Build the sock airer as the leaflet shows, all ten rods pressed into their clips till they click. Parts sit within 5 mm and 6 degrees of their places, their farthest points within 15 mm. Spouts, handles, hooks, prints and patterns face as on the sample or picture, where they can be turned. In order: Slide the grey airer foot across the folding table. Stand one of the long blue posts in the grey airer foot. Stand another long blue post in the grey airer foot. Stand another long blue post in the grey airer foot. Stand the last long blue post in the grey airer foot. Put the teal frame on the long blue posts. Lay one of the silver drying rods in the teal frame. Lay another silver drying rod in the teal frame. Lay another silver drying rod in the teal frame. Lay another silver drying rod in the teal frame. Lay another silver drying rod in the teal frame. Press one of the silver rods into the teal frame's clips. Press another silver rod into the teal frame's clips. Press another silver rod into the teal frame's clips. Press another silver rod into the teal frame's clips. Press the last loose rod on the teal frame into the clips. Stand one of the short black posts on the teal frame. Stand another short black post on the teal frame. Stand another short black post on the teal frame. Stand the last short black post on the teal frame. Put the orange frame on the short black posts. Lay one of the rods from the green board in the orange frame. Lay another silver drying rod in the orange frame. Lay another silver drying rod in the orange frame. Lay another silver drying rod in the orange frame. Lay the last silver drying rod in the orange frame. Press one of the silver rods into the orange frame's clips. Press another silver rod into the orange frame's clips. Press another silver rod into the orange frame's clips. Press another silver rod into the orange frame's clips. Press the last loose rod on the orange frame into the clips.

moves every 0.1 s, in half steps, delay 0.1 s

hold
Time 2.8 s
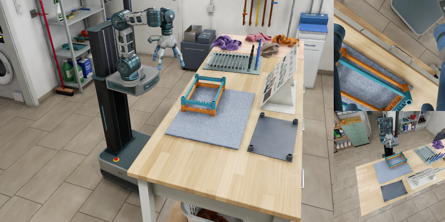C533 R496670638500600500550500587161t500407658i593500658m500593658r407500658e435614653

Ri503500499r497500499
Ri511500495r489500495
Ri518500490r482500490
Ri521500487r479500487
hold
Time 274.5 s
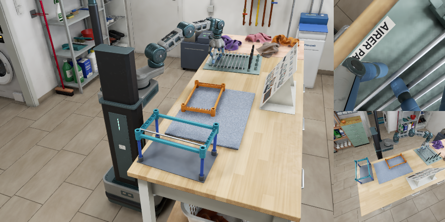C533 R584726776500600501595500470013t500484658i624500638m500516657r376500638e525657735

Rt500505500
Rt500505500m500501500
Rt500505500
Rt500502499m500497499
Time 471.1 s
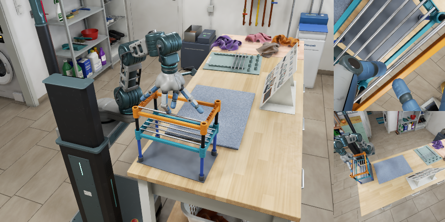C533 R501655490500600500459500409020t500481657i624500638m500519658r376500638e461618543

R514500547500486500500t500503499i499500501m500493497r501500501
R523498577500478500500t500502501i500500499m500497500r500500499
R529498595500474500500t500504498i499500501m500492496r501500501
R532498606500470500500t500501501i501500499m500501501r499500499
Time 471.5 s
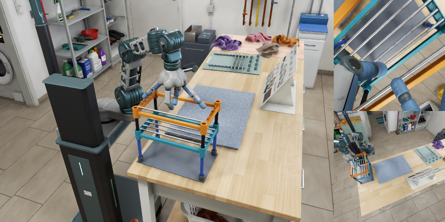C533 R505655501500600500470500405014t500483657i623500639m500515657r377500639e460617553

R533500611500468500500
R533500611500468500500t500499501e486494552
R534498609502470501500
R533498608503470499500
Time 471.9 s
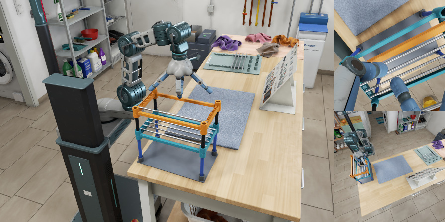C533 R513655524500600499492499400014t500484657i624500638m500516657r376500638e458615565

R534500609501468498500
R533504611500468500500
R533508608502468501500
R533516608502468501500
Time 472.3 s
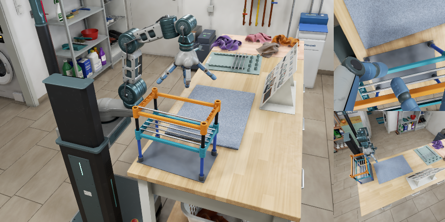C533 R521656547500600499515499401014t500483657i624500638m500516657r376500638e458615574

R533524608500468500500
R532532606501470498500
R531538603501470498500
R530546600501468498500
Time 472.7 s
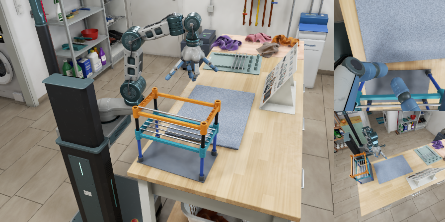C533 R529661569500600500537500407014t500483657i624500638m500516657r376500638e460615582

R530552597500468500500e517502523
R530558593502468501500
R528564588503470499500
R527570589501468498500
